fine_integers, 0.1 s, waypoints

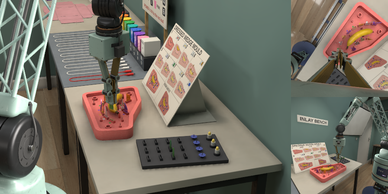R 576 -364 922, 0 0 -100, 48 -88 0, 1. Base. Camera -959 -50 1653, 87 -25 -42, -28 -96 0
57558,-36439,92203,30414,7847,-6,93,0,0,0

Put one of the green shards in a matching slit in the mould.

57552,-36450,90743,30411,7851,-21,3,-36,0,1
